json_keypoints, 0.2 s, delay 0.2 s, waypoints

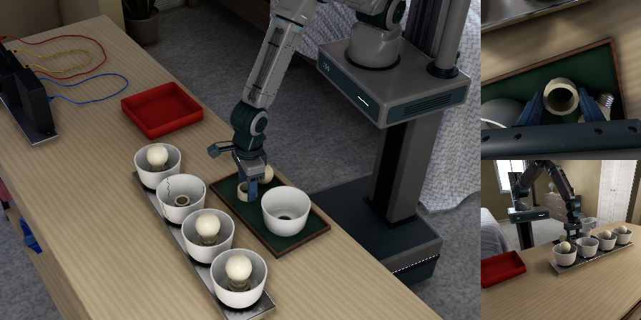R 575 231 44, 1 1 -100, -7 -100 -1, 51. Camera 1050 1220 1087, -32 -69 -65, -91 42 0
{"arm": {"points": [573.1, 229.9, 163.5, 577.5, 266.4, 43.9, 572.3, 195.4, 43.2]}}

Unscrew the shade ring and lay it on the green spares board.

{"arm": {"points": [572.3, 229.9, 141.7, 576.8, 263.1, 21.9, 571.8, 198.3, 21.4]}}
